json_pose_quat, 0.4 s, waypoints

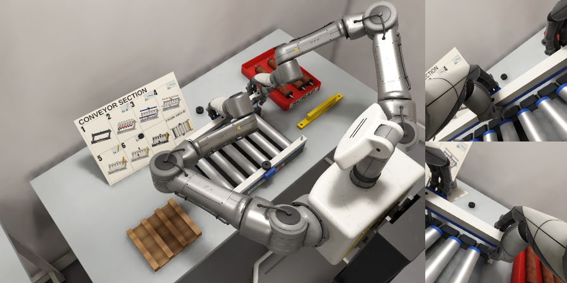R 629 -165 134, 1 14 -99, 100 4 1, 39, tips 14 23 134, 25 79 136, 7 78 135, -11 79 131. L 633 14 142, 5 0 -100, -100 -2 -5, 34, tips 14 -24 134, 25 -73 135, 7 -74 135, -11 -74 131. Base. Camera -102 595 1303, 47 -34 -82, -62 -79 -3
{"right": {"position": [0.629, -0.165, 0.134], "rotation": [0.047, -0.691, -0.719, -0.054], "gripper": 0.039, "thumb": [0.014, 0.023, 0.134], "index": [0.025, 0.079, 0.136], "middle": [0.007, 0.078, 0.135], "ring": [-0.011, 0.079, 0.131]}, "left": {"position": [0.633, 0.014, 0.142], "rotation": [0.018, -0.714, 0.700, -0.020], "gripper": 0.034, "thumb": [0.014, -0.024, 0.134], "index": [0.025, -0.073, 0.135], "middle": [0.007, -0.074, 0.135], "ring": [-0.011, -0.074, 0.131]}, "base": [0.000, 0.000, 0.000]}

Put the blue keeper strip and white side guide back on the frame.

{"right": {"position": [0.628, -0.165, 0.134], "gripper": 0.022, "thumb": [0.016, 0.032, 0.134], "index": [0.025, 0.068, 0.136], "middle": [0.007, 0.069, 0.135], "ring": [-0.011, 0.070, 0.131]}, "left": {"position": [0.632, 0.014, 0.143], "gripper": 0.019, "thumb": [0.014, -0.050, 0.127], "index": [0.024, -0.060, 0.132], "middle": [0.006, -0.066, 0.133], "ring": [-0.011, -0.070, 0.130]}}
